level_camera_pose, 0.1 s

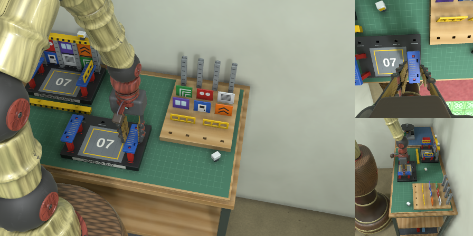R -128 985 768, 0 100 0, 98 0 -20, 35. Base. Camera 1094, 0 76 65, 100 -1 0
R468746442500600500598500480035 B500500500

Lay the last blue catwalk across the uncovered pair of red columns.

R468747442500600500598500480047
